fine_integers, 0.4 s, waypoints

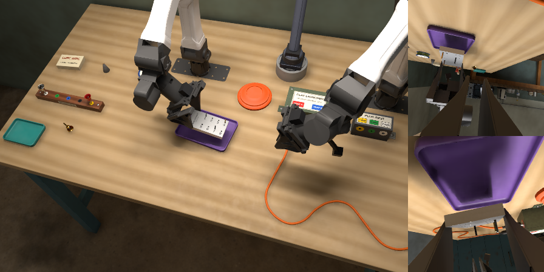R 306 -232 70, 2 66 -75, -100 4 2, 60. L 363 34 123, 0 -81 -58, 100 -2 2, 16. Camera 891 95 976, -49 -25 -83, -31 94 -10
30577,-23207,6982,-17586,18438,6790,5965,36344,3427,12299,16711,16253,-8376,1647

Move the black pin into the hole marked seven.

28810,-24998,6704,-17246,18565,6674,5517,36132,6803,11789,16715,16298,-8384,1647
